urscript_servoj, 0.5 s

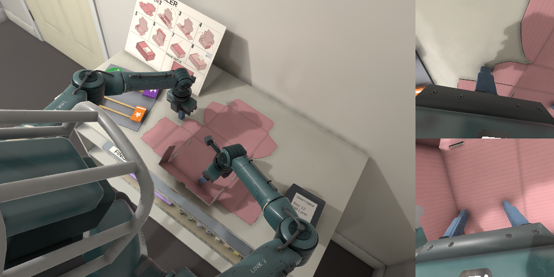R joints 78 21 -103 84 90 -56 -29, 473 -11 18, -1 31 -95, 100 0 -1, 80. L joints 75 26 -92 54 85 -75 29, 590 223 17, 0 -1 -100, 0 -100 1, 0. Torso joints 424. Base. Camera 65 -217 968, 46 26 -85, 62 -78 9
servoj([1.3605, 0.3733, -1.7976, 1.4598, 1.5689, -0.9782, -0.5123]) # right
rq_move(70) # right
servoj([1.3105, 0.4598, -1.6093, 0.9501, 1.4773, -1.3017, 0.5058]) # left
rq_move(255) # left
set_torso([0.424])
set_base([0.000, 0.000, 0.0000])

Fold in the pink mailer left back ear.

servoj([1.3421, 0.3642, -1.8003, 1.4353, 1.5652, -0.9678, -0.5226]) # right
rq_move(69) # right
servoj([1.2951, 0.4265, -1.6081, 0.9053, 1.4718, -1.2965, 0.4945]) # left
rq_move(253) # left
set_base([0.000, 0.000, 0.0001])
